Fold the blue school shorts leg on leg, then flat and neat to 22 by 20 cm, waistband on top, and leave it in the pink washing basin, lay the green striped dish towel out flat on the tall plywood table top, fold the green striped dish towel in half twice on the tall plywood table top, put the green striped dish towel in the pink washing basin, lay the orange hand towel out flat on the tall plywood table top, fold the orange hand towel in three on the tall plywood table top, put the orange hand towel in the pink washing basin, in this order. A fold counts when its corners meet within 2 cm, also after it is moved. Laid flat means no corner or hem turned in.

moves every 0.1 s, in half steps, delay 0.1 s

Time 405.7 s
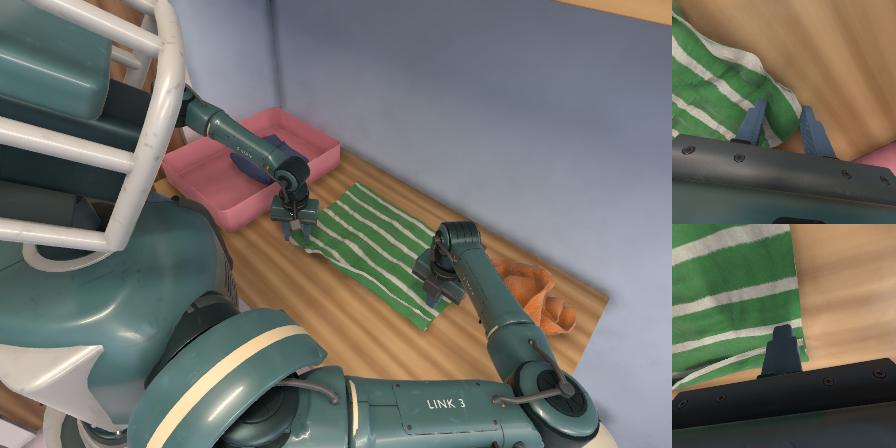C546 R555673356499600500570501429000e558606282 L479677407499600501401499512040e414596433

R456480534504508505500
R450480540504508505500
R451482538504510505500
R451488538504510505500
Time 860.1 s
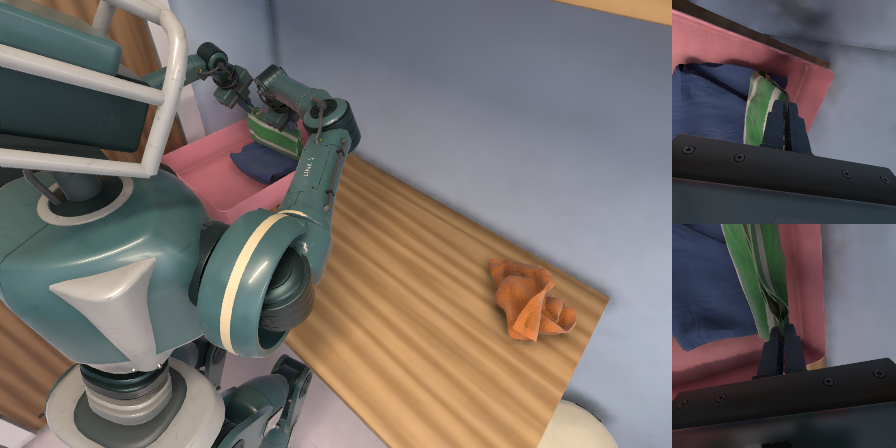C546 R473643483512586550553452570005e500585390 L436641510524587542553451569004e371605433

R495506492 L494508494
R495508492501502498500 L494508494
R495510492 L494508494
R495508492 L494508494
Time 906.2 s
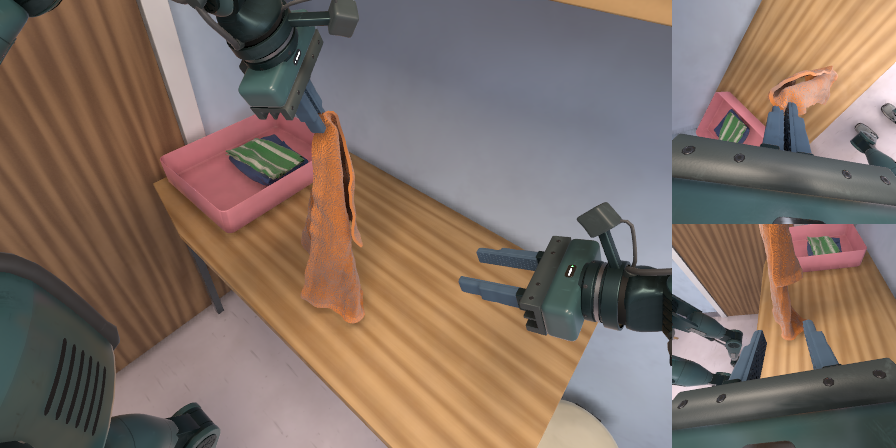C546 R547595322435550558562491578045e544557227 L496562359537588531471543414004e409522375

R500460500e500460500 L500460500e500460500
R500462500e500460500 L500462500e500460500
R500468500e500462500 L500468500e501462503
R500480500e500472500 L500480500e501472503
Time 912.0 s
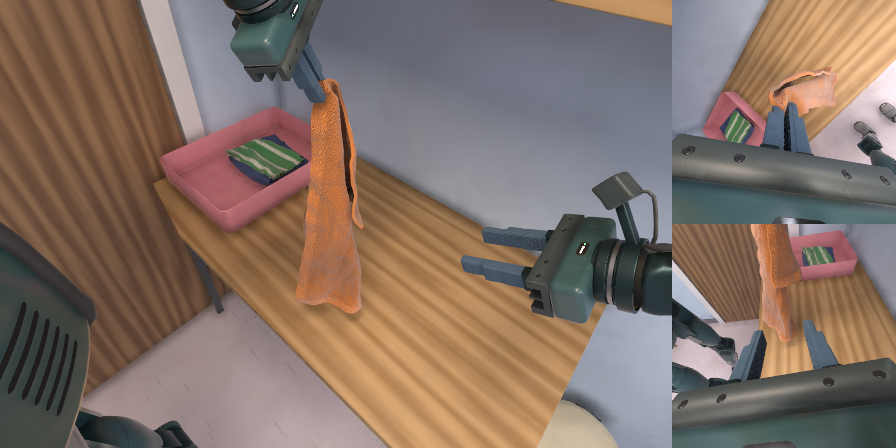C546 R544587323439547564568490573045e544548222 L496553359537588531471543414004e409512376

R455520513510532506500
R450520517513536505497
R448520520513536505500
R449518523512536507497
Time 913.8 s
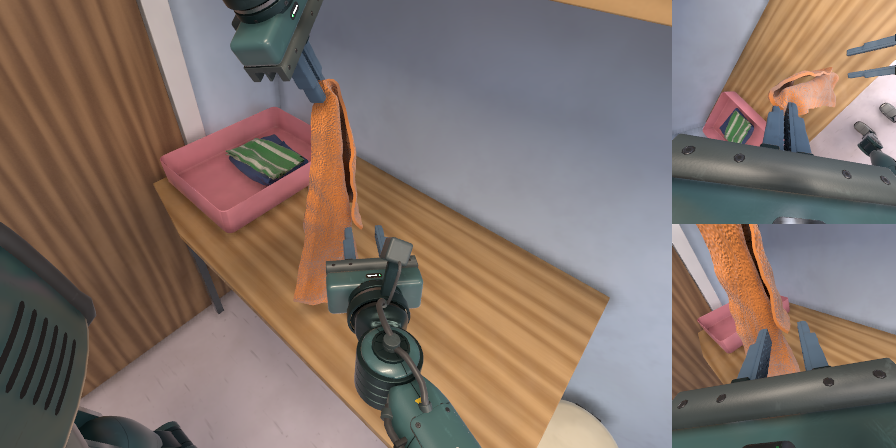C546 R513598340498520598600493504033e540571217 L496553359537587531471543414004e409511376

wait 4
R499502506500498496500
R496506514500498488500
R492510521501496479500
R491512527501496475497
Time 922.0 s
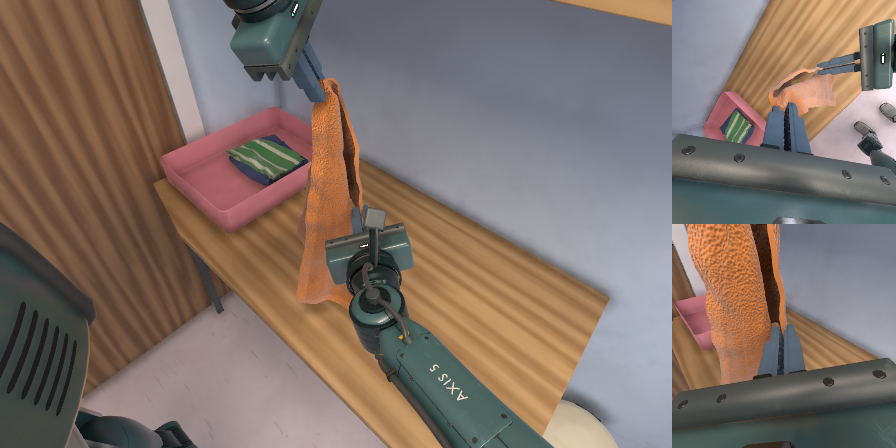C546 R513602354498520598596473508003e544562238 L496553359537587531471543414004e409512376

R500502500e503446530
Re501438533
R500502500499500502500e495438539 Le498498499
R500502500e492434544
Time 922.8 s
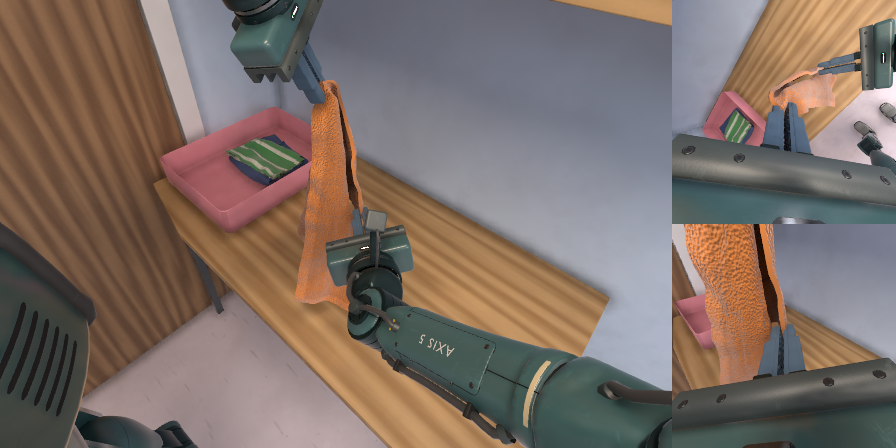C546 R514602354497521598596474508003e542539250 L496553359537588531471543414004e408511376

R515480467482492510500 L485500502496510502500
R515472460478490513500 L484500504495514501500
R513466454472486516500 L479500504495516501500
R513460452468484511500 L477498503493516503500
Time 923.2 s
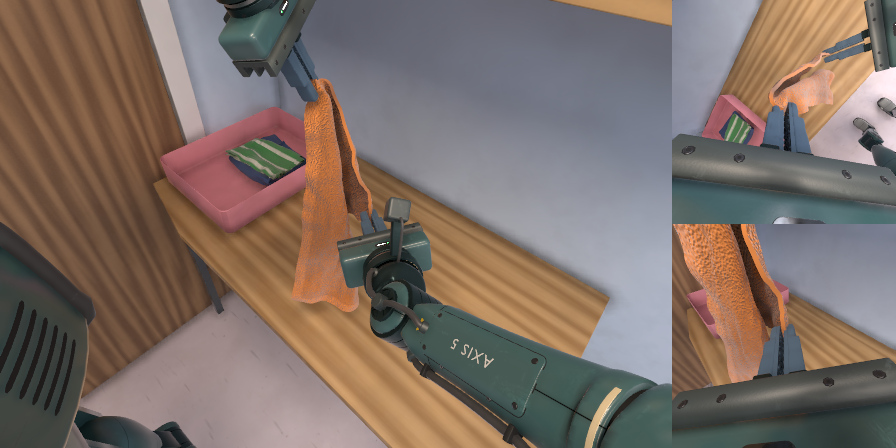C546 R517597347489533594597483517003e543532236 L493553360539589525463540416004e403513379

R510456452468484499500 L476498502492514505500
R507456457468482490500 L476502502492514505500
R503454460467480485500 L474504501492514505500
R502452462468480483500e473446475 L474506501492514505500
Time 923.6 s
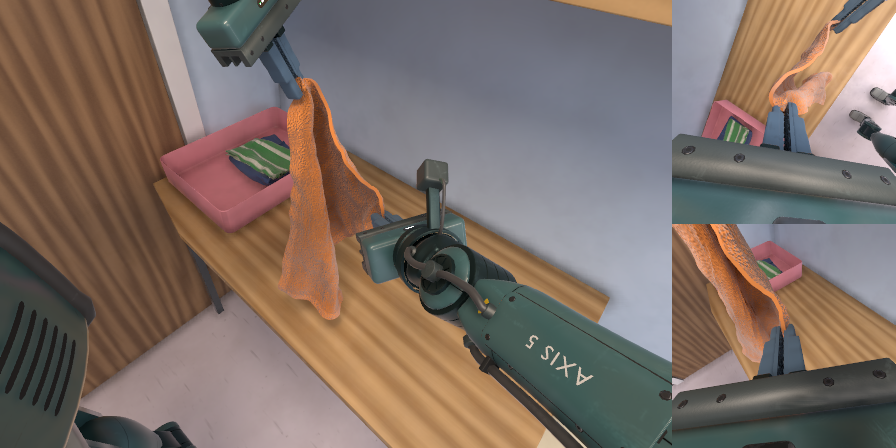C546 R519588337479554582594488532003e538519227 L488553360538591516453534418004e398516381

R498452464469480481500e477462479 L475506499494514506500
R495454469469480481500e486476489 L476506497494512506500
R492454474468482479500e488478500 L478506498494512506500
R489456479469484477500e489478510 L478506498494512506500
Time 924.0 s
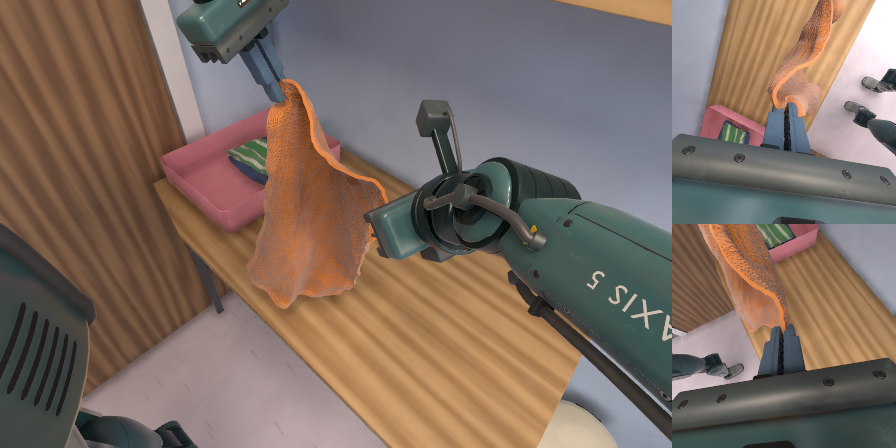C546 R518577330477573564587486548003e534513224 L483554360536593508444529422004e394519383

R486458480470484475500e489476519 L478508498495510509500
R486458480473486475500e481466524 L479510497495510509500
R486458480473486475500e472454527 L481510496495510509500
R487460483472486476500 L481510496496510507500
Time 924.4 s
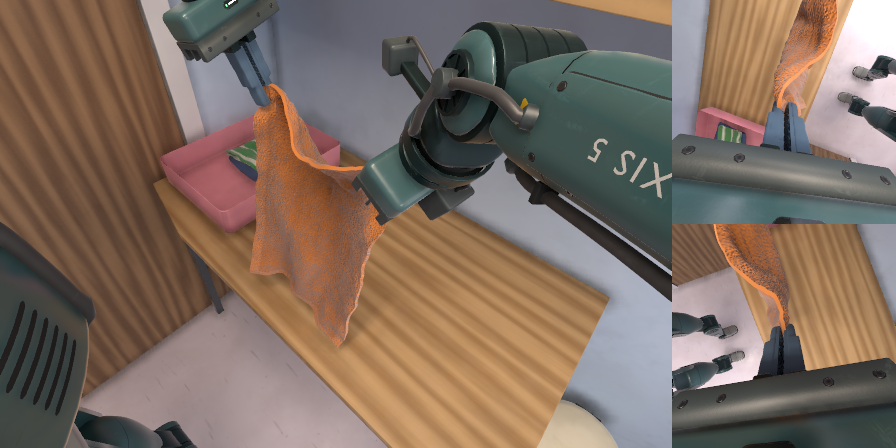C546 R515568326485588545578482560003e530506228 L478556359531595502437522426004e392521384

R487466487476488478500 L483508497497508505500
R490474489482490483500 L488508497497506505500
R493480491487494487500 L490506497498504503500
R497488493491496492500 L495504497498504503500
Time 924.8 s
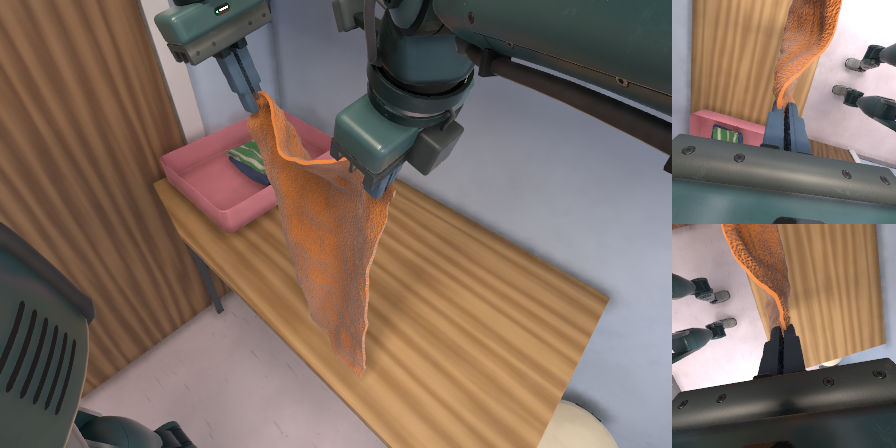C546 R512561324495595530570482569003e525499233 L475558359527596498432518429004e391522385

L498502499499502502500
hold
L500500500
R500500500
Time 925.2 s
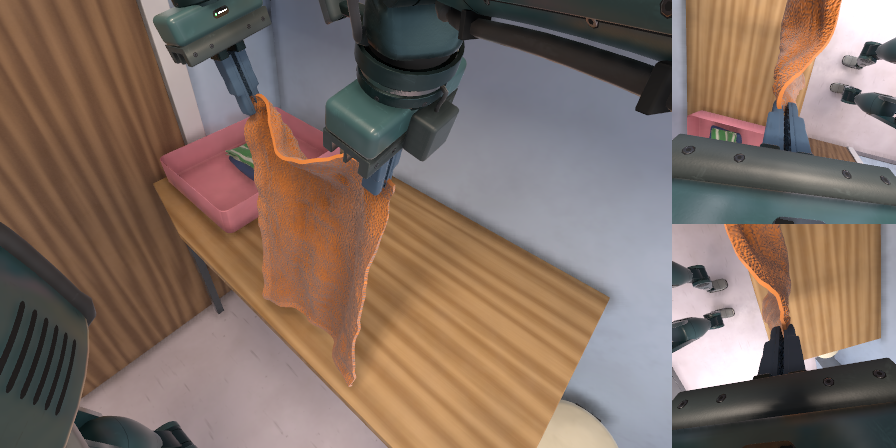C546 R512560323497596527569482570003e524498234 L475558358527596497431517430004e391522385

hold
hold
hold
hold
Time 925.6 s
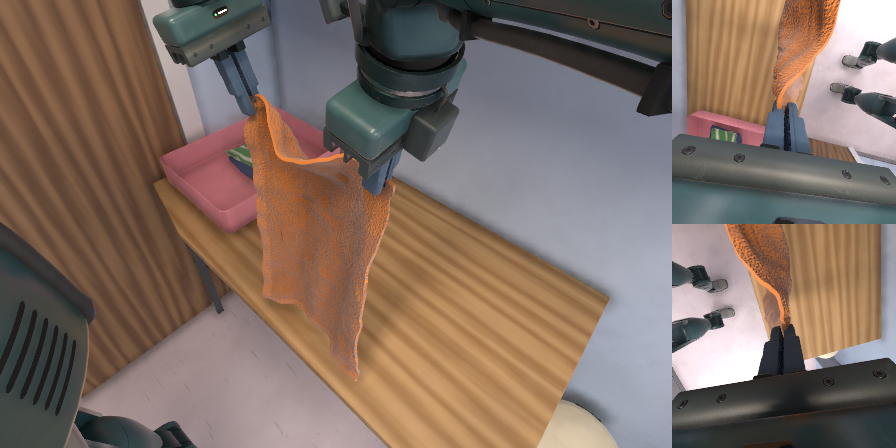C546 R512560323497596527569482570003e524498234 L475558358527596498431517430004e391522385

hold
hold
hold
hold
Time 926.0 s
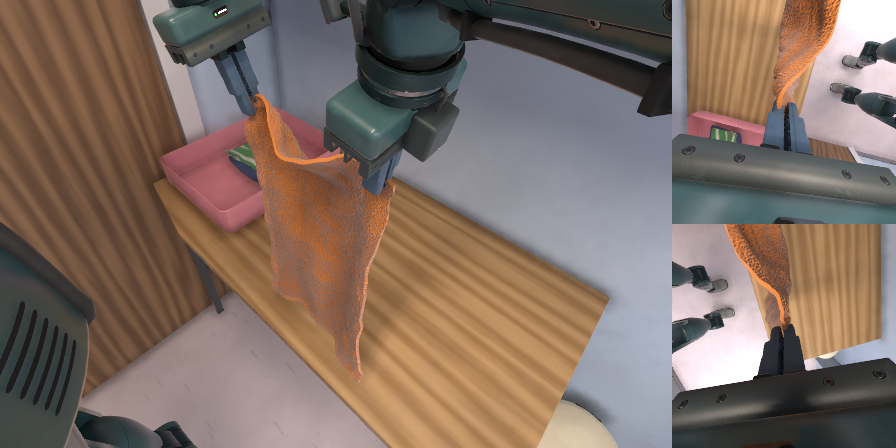C546 R512560323497596527569482570003e524498234 L475558358527596498431517430004e391522385

hold
hold
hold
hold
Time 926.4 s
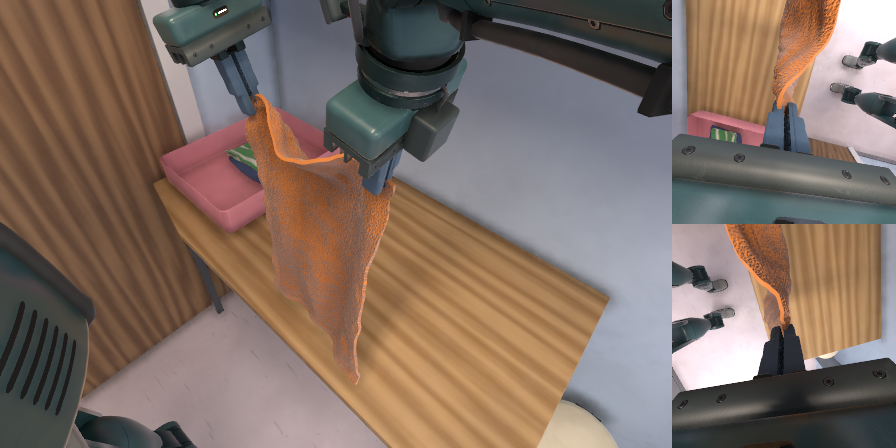C546 R512560323497596527569482570003e524498234 L475558358527596498431517430004e391522385

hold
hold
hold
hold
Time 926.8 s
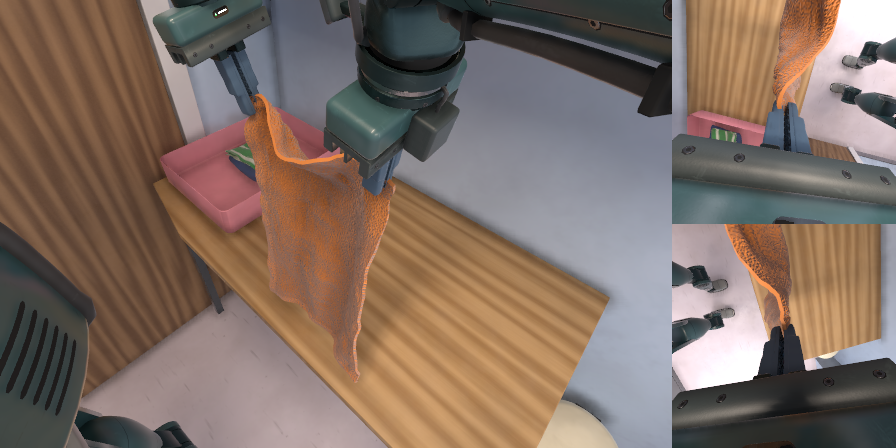C546 R512560323497596527569482570003e524498234 L475558358527596498431517430004e391522385

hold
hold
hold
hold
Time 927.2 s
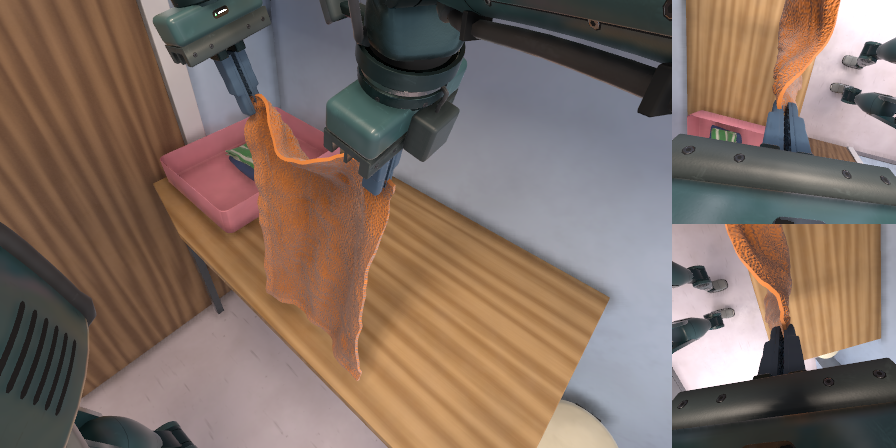C546 R512560323497596527569482570003e524498234 L475558358527596498431517430004e391522385

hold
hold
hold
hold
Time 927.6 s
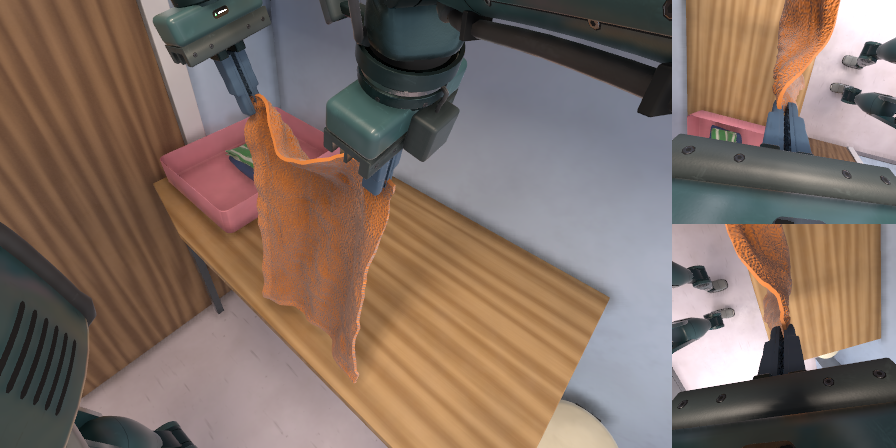C546 R512560323497596527569482570003e524498234 L475558358527596498431517430004e391522385

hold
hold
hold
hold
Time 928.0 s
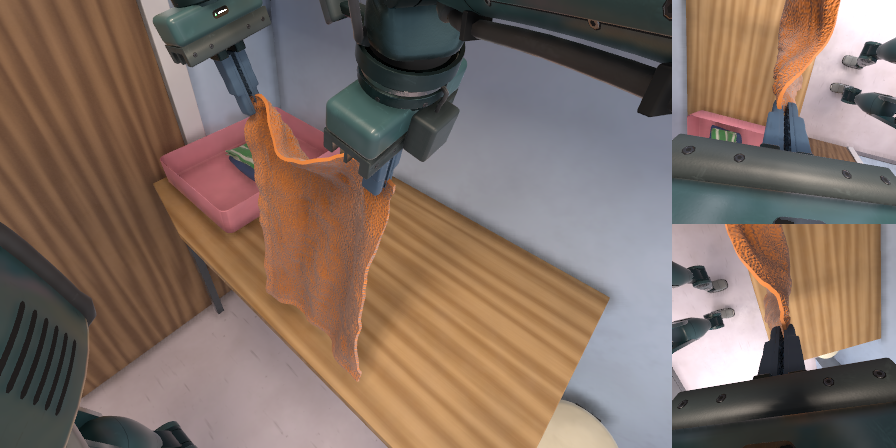C546 R512560323497596527569482570003e524498234 L475558358527596498431517430004e391522385

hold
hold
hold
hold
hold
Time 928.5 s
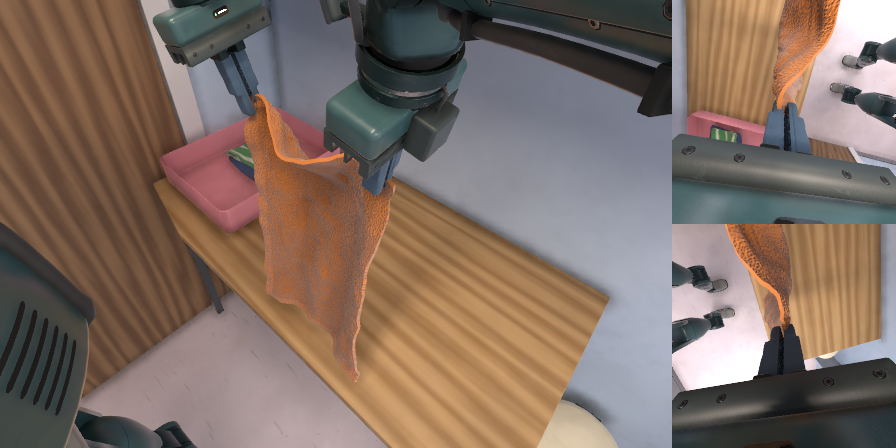C546 R512560323497596527569482570003e524498234 L475558358527596498431517430004e391522385

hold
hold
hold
R499504497 L498506499
R499512495499498502500 L494512499
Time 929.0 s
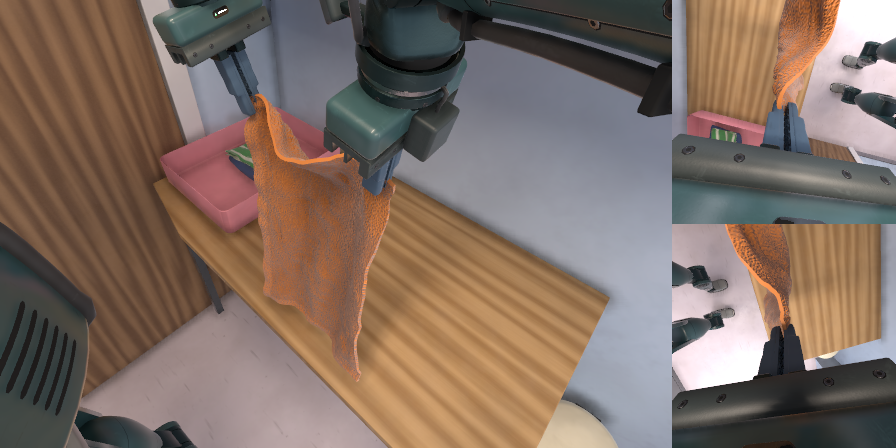C546 R512560323497596527569482570003e524498234 L475558358527596498431517430004e391522385

R499520490 L488520500499500502500
R499526486 L486526501
R500530484497500501500 L485530498497500501500
R499532483496500502500 L483532497497500501500
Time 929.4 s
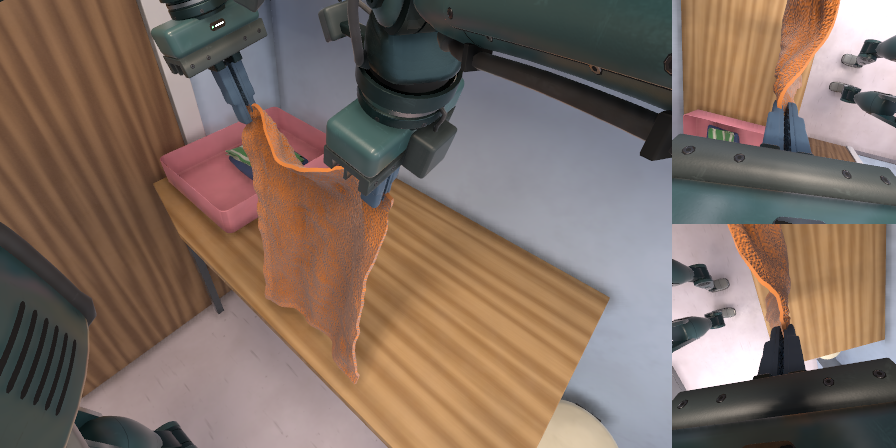C546 R512564321496596526569483571003e526500233 L472563358526597497431516430004e388525386

R498530485 L482532499
R499528486e517524491 L484528500499500502500
R500522488499498502500 L489520498
R501516491 L492516498499500502500
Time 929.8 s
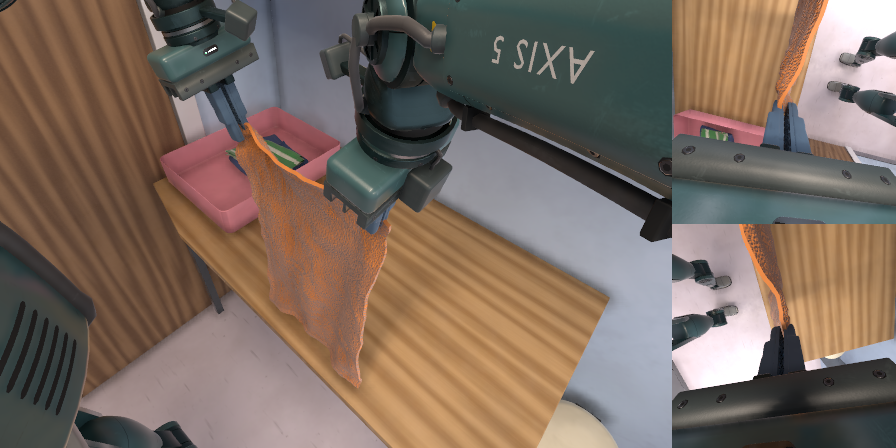C546 R512571318495597525569485571003e529504231 L469569358525597496431515429004e385528387

R500506496
hold
R500500500
hold
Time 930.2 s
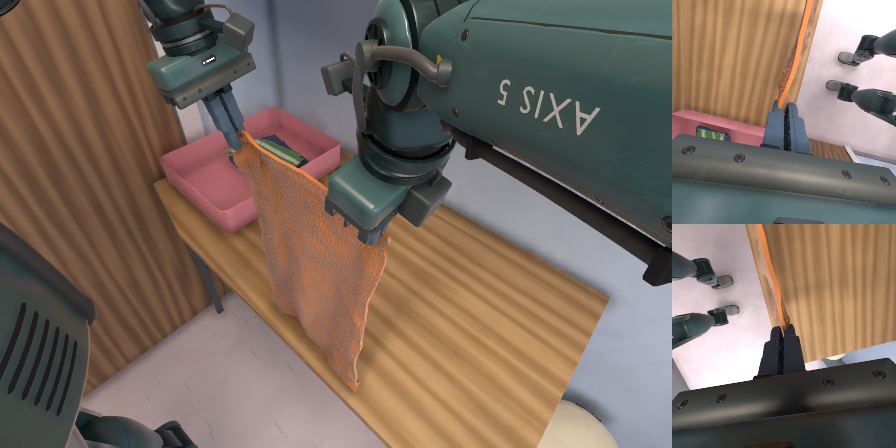C546 R511572317494597525569486571003e529504231 L468571358525597496431514429004e385529387

hold
hold
hold
hold
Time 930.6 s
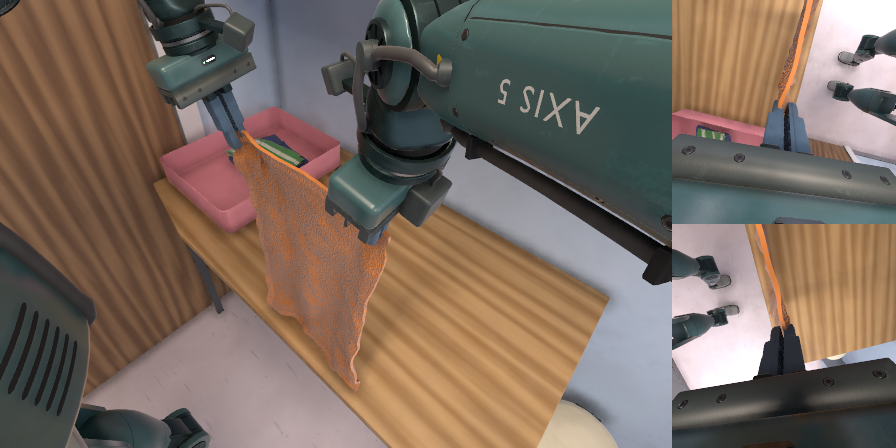C546 R512572317494597525569486571003e529504231 L468571358525597496431514429004e385529387

hold
B497500500
B485500500
B469500499
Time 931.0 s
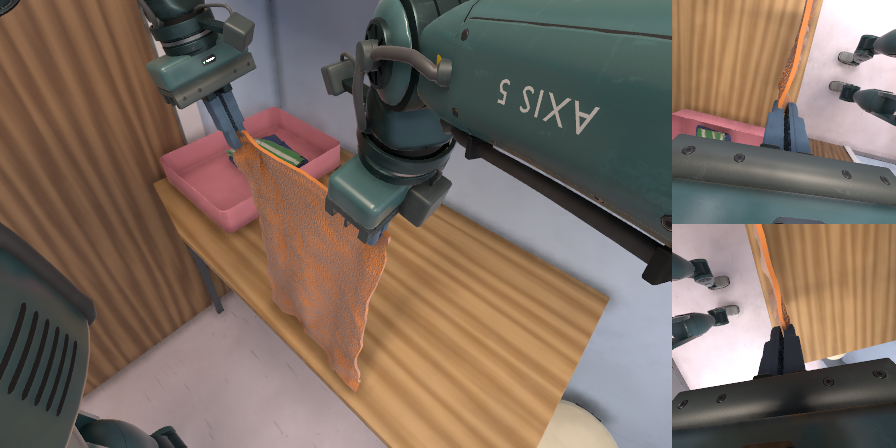C546 R511572316494597524569486571003e528504229 L468571358525597495431514429004e383529386

B456500499
B453500499
B460500499
B476500499
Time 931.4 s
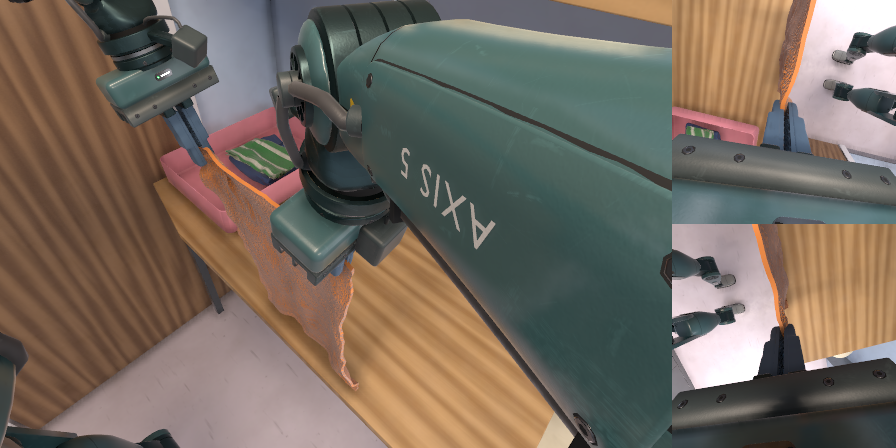C546 R498572303495597525569486571003e515504216 L455570344525597496431515429004e371529373

hold
hold
hold
hold
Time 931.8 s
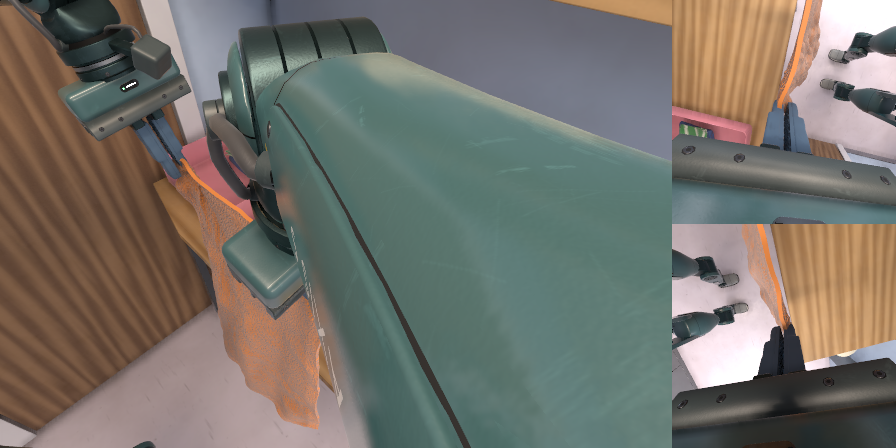C546 R496572301494597524569486571003e514504214 L453571342525597495431514429004e370529371

hold
R498500499
hold
hold
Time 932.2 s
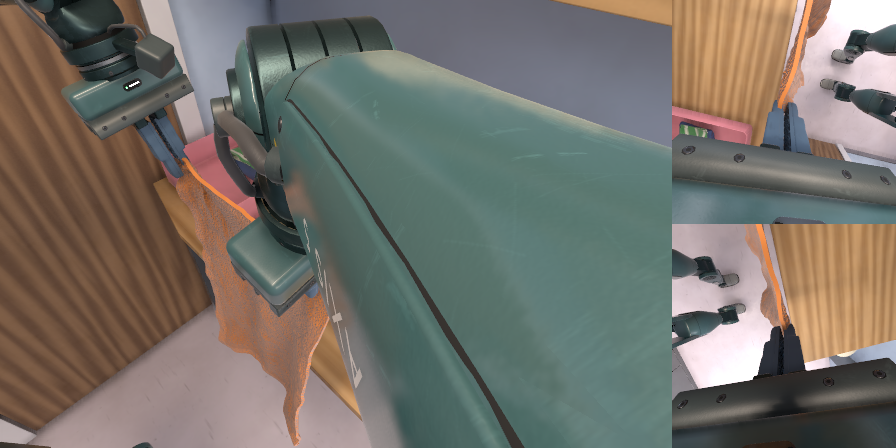C546 R496572301494597525569486571003e514504215 L453571342525597495431514429004e370529371

hold
hold
hold
hold
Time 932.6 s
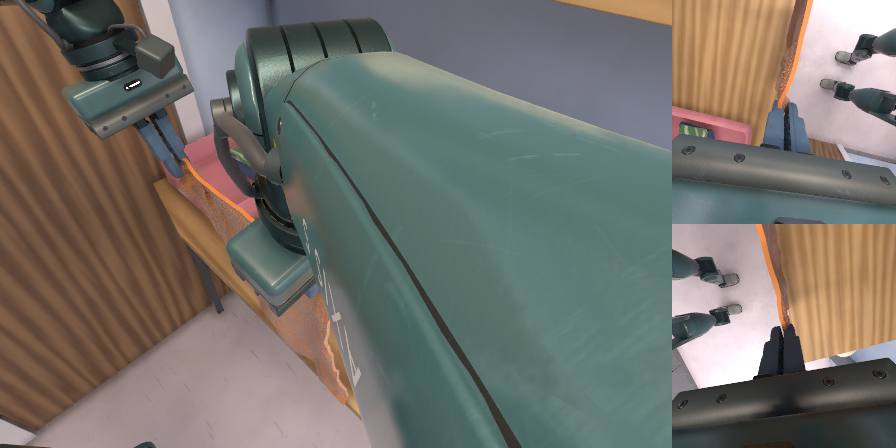C546 R496572301494597525569486571003e514504215 L453571342525597496431514429004e370529371

hold
hold
R500502500 L500502500
R500508500e500508500 L500508500e500508500
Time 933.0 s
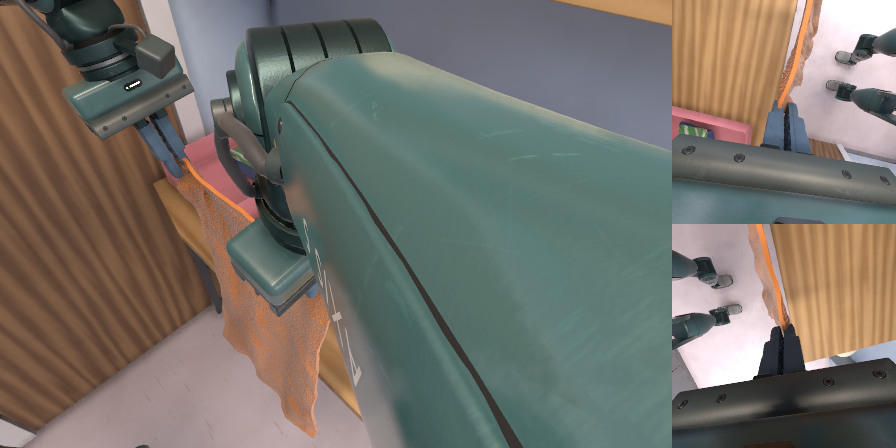C546 R496572301494597525569486571003e514504215 L453571342525597496431514429004e370529371

R500520500e500520500 L500518500e500520500
R500530500e500530500 L500530500e500530500
R500536500e500538500 L500538500e500538500
R500544500e500544500 L500546500e500544500
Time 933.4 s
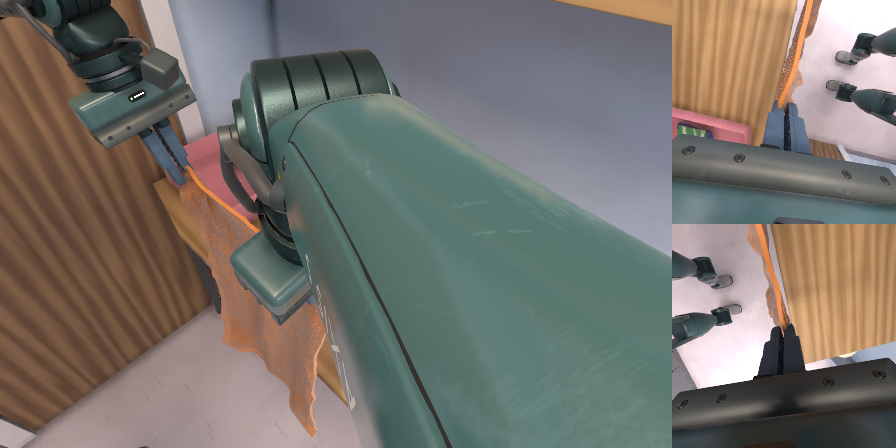C546 R496577301494597525569486571003e514510215 L453576342525597496431514429004e370534371

R500554500e502548501 L500552500e499548502
R500552500e502546501 L500550500e499548502
R500548500e502544501 L500548500e499546502
R500540500e501542498 L500542500e500542500
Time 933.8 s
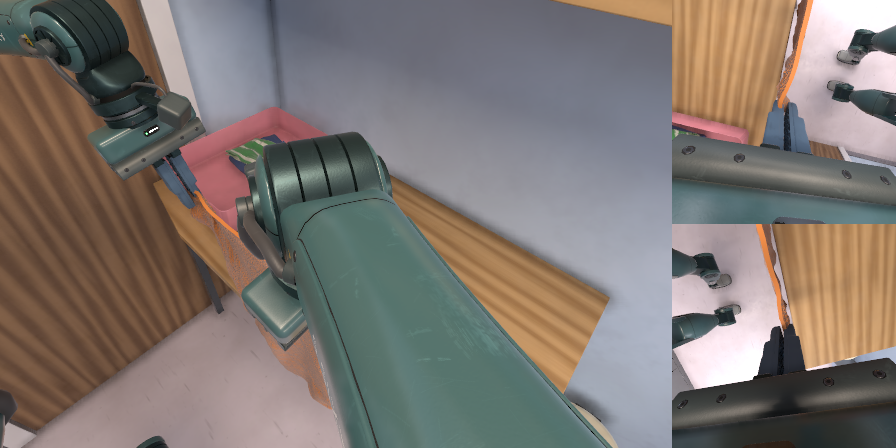C546 R496588301494597525569486571003e514520215 L453586342525597496431514429004e370544372

R500540500e501542498 L500540500e498540499
R500540500e500542500 L500542500e498542499
R500540500e498542499 L500542500e500542500
R500542500e498542499 L500542500e500544500
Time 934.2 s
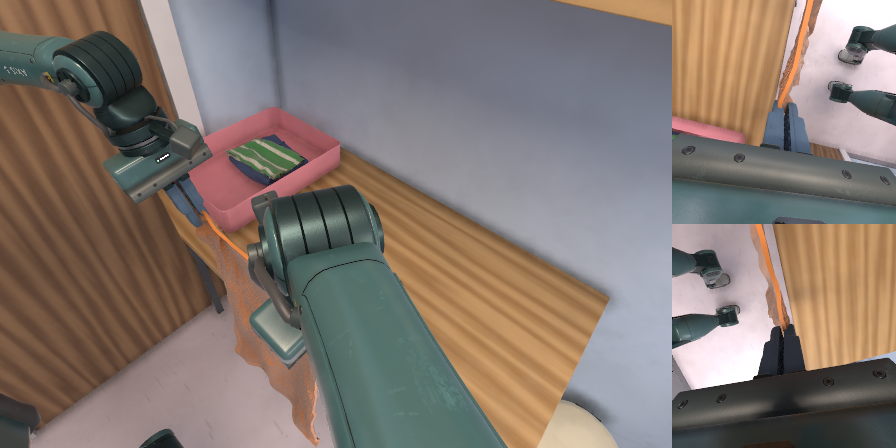C546 R496597301494597525569486571003e514529215 L453596342525597496431514429004e370553372

R501544498e500544500 L500542500e500544500
R501546498e503544499 L498544499e500544500
R500542500e502542501 L498542499e500542500
R500538500e500540500 L500538500e500540500
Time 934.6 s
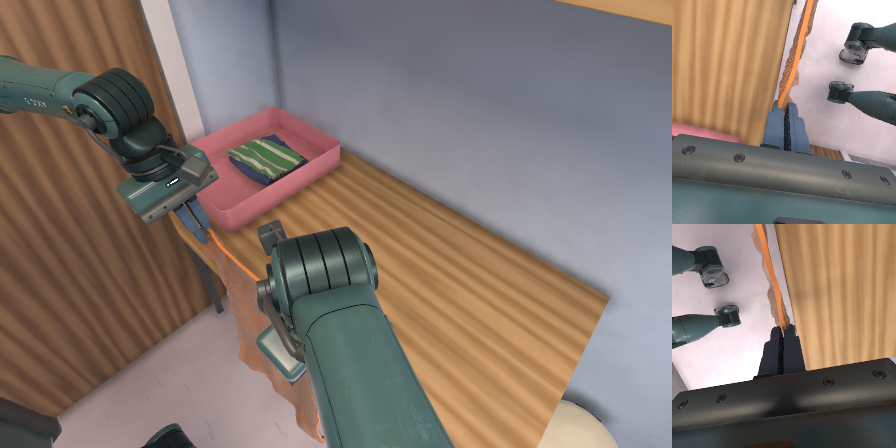C546 R496606301494597525569486571003e514538215 L453605342525597496431514429004e370563372

R500536500e498540499 L499536502e500538500
R500538500e498540499 L500538500e500540500
R500540500e500542500 L500542500e500542500
R500544500e500544500 L500544500e500542500
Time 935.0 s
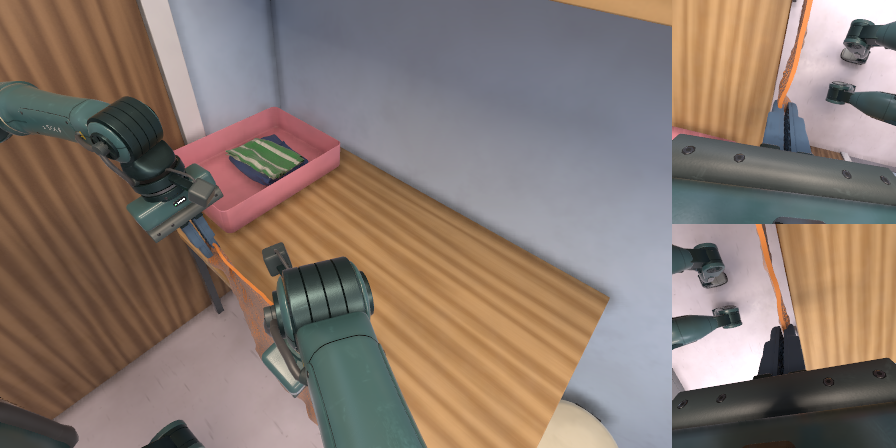C546 R496615301494597525569486571003e514546215 L453613342525597496431514429004e370571372

R500544500e500544500 L500544500e500544500
R500542500e500544500 L500542500e500544500
R500542500e500544500 L500542500e500544500
R500544500e500544500 L500544500e500544500
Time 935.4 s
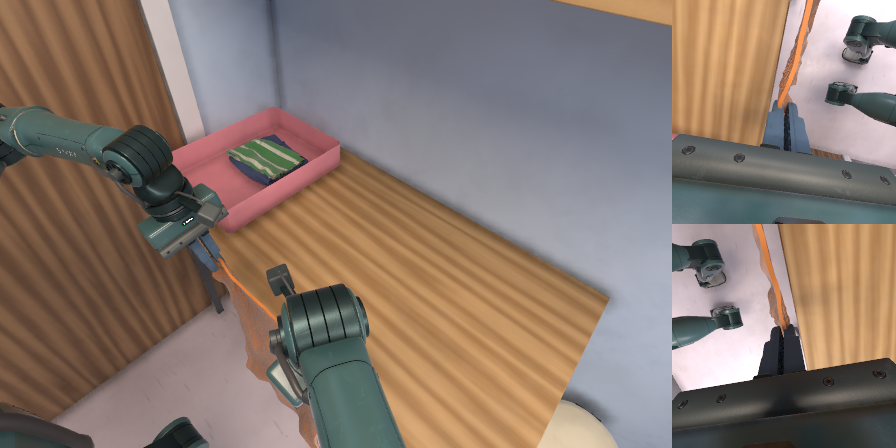C546 R496624301494597525569486571003e514556215 L453622342525597496431514429004e370580372

R500540500e499542497 L500540500e500542500
R500532500e498540496 L500532500e498538499
R500522500e499530497 L500520500e498526499
Re499514497 L500510500e500514500
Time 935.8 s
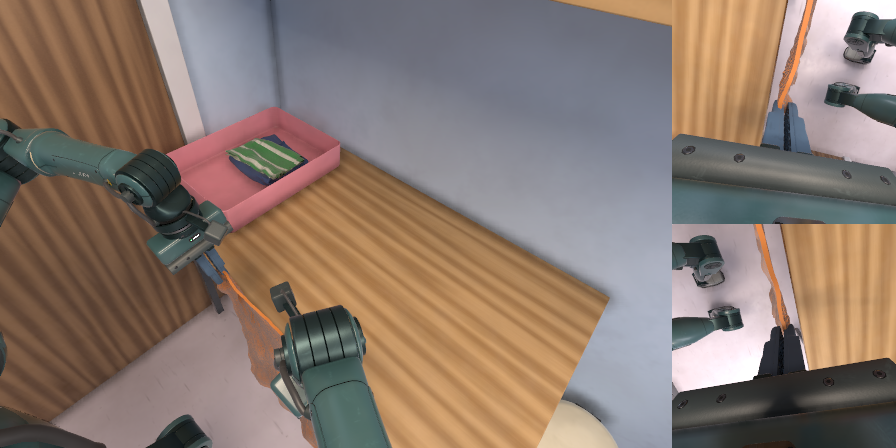C546 R496632301494597525569486571003e514564215 L453630342525597495431514429004e370588371

hold
hold
hold
hold
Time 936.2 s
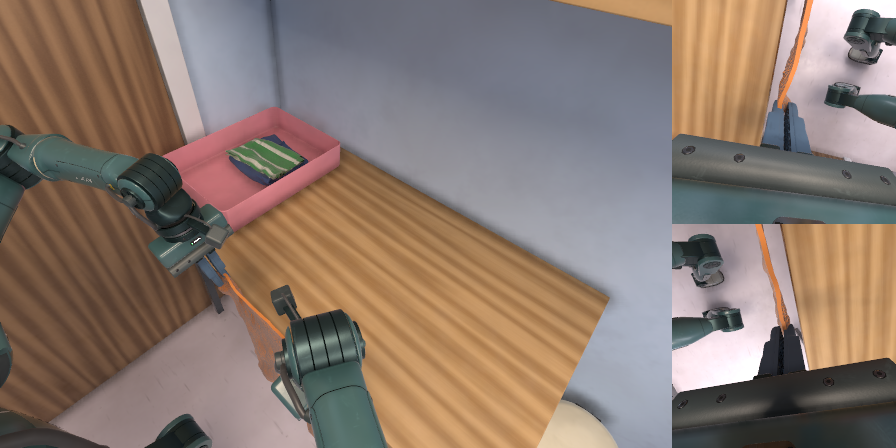C546 R496632301494597525569486571003e513564215 L453631342525597495431514429004e370589371

hold
hold
hold
hold
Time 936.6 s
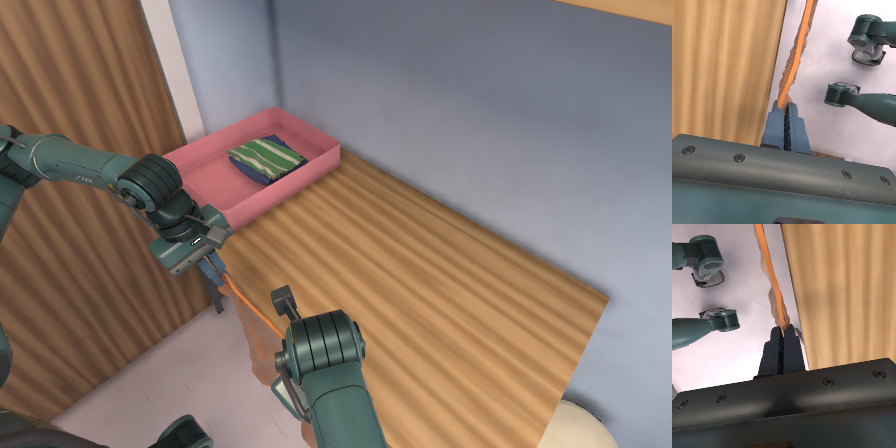C546 R496632301494597525569486571003e513564215 L453631342525597495431514429004e370589371

hold
hold
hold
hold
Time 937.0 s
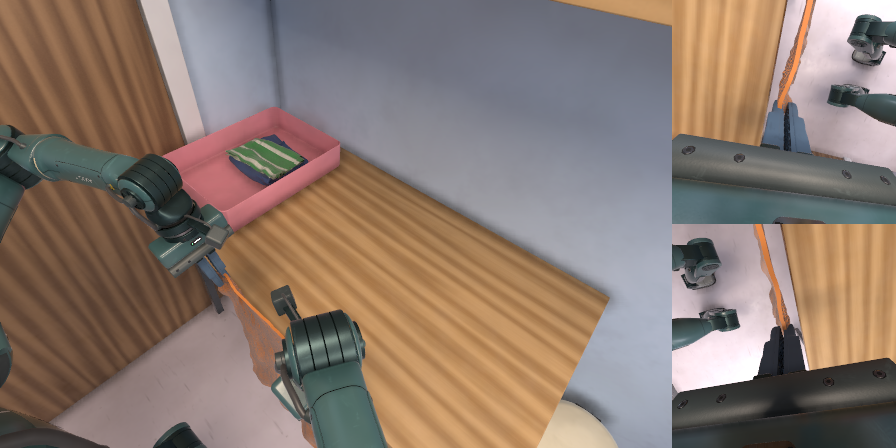C546 R496632301494597525569486571003e513564215 L453631342525597495431514429004e370589371

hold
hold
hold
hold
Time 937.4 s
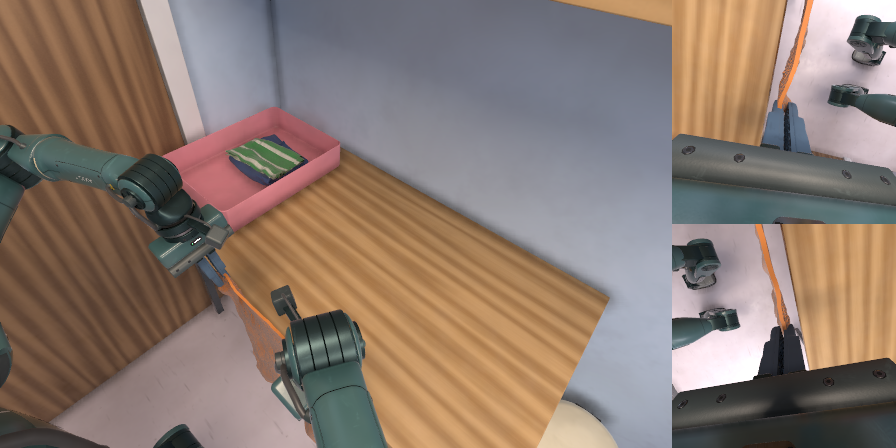C546 R496632301494597525569486571003e513564215 L453631342525597495431514429004e370589371

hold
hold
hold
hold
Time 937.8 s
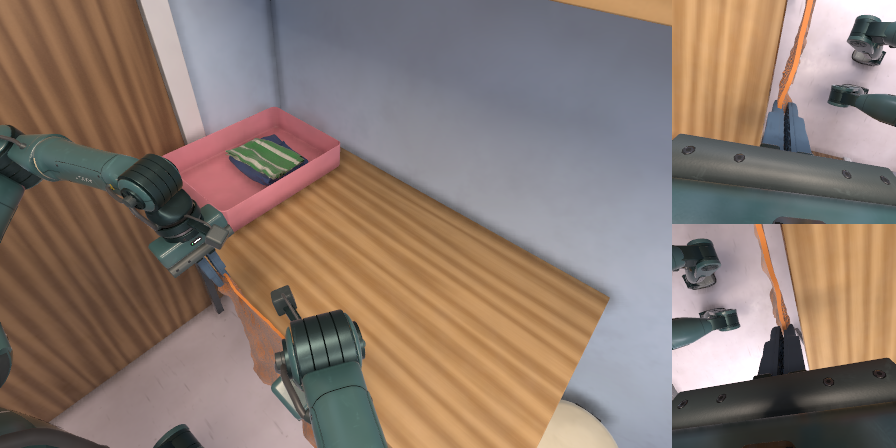C546 R496632301494597525569486571003e513564215 L453631342525597495431514429004e370589371

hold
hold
R502508501 L501508503
R506516506 L503516507
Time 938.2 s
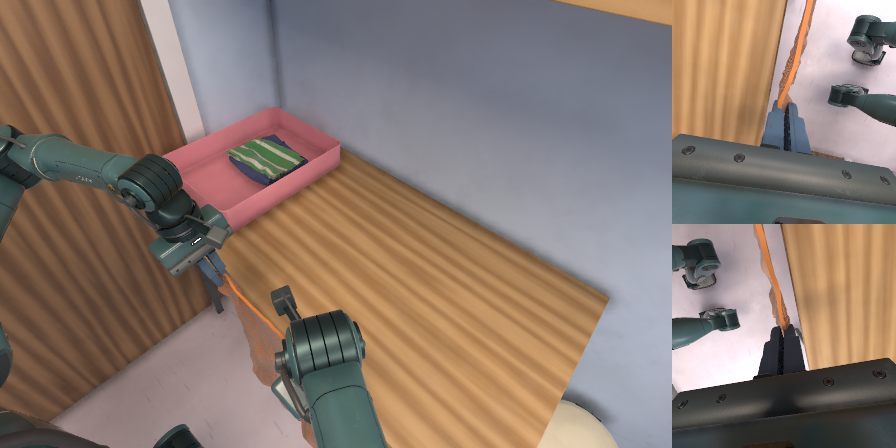C546 R496633301494597525569486571003e514564215 L453631342525597496431514429004e370589372

R510526511499500502500 L507526511499500502500
R512534514499500502500 L512534514496500502500
R518544517496500502500 L516544519496500502500
R522548522496500502500 L519548523498500503500
